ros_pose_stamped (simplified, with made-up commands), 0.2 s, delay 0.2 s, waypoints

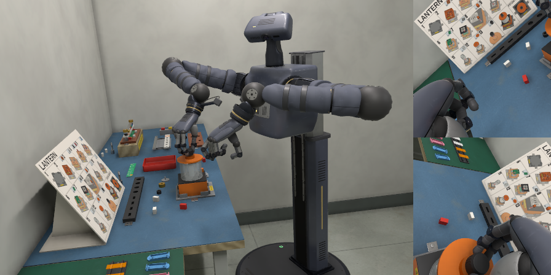R 459 30 164, -1 0 -100, 92 40 0, 22, tips 15 29 124, 24 67 125, 6 66 125, -10 42 56, -22 41 51. L 449 289 192, 0 0 -100, -91 42 0, 30, tips 16 -16 107, 16 -78 107, 6 -44 74, -10 -41 66, -21 -39 60. Base. Camera 904 1241 555, -38 -89 -26, -91 41 -9
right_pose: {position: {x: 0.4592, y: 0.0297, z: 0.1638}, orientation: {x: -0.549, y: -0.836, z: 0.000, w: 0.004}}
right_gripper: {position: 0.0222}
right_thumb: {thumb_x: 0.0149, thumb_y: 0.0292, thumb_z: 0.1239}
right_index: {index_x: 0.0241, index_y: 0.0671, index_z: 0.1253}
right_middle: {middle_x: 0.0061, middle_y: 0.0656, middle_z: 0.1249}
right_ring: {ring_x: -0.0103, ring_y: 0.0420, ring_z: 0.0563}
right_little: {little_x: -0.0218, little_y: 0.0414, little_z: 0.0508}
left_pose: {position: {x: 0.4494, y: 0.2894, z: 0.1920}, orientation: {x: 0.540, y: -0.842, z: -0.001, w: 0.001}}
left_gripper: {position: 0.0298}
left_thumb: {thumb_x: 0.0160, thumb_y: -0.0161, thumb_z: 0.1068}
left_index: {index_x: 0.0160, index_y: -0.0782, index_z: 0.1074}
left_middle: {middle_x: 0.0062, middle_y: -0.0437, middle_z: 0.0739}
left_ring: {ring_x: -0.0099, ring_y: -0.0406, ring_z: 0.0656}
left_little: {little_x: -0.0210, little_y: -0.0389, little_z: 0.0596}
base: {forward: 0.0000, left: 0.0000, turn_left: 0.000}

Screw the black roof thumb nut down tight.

right_pose: {position: {x: 0.4598, y: 0.0318, z: 0.1645}, orientation: {x: -0.840, y: -0.542, z: -0.001, w: 0.000}}
right_gripper: {position: 0.0069}
right_thumb: {thumb_x: 0.0168, thumb_y: 0.0449, thumb_z: 0.1191}
right_index: {index_x: 0.0231, index_y: 0.0602, index_z: 0.1231}
right_middle: {middle_x: 0.0060, middle_y: 0.0589, middle_z: 0.1221}
right_ring: {ring_x: -0.0107, ring_y: 0.0422, ring_z: 0.0561}
right_little: {little_x: -0.0211, little_y: 0.0405, little_z: 0.0513}
left_pose: {position: {x: 0.4491, y: 0.2906, z: 0.1916}, orientation: {x: 0.540, y: -0.842, z: 0.000, w: 0.002}}
left_gripper: {position: 0.0300}
left_thumb: {thumb_x: 0.0157, thumb_y: -0.0153, thumb_z: 0.1067}
left_index: {index_x: 0.0158, index_y: -0.0784, index_z: 0.1071}
left_middle: {middle_x: 0.0062, middle_y: -0.0436, middle_z: 0.0732}
left_ring: {ring_x: -0.0100, ring_y: -0.0408, ring_z: 0.0647}
left_little: {little_x: -0.0207, little_y: -0.0390, little_z: 0.0598}
